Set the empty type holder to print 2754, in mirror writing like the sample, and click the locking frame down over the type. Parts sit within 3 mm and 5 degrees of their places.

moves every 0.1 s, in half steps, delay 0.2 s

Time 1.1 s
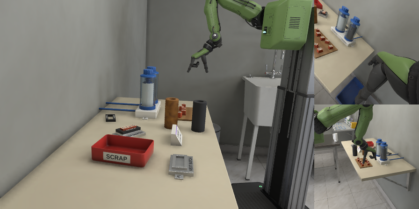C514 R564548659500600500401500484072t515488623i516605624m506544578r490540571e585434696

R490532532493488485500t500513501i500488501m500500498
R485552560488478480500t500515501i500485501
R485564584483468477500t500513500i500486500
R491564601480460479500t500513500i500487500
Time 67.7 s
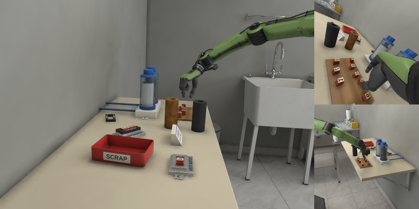C514 R539570580490598484420482443018t515524624i515570625m506544574r490540566e620492583

B519501533
hold
R506496511
R504498509
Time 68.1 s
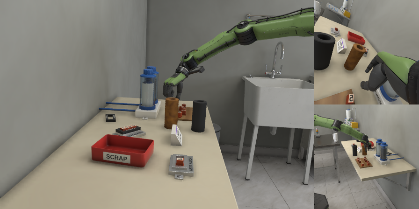C514 R520571545493598484428484432018t515524624i515570625m506544574r490540566e601491561

hold
hold
hold
hold
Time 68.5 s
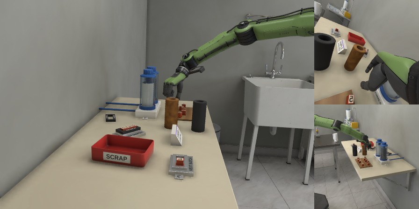C514 R521570547493598483428483432018t515524624i515570625m506544574r490540566e601492561

hold
R521512512515480503500
R539524523527460505500
R548528530532448506500
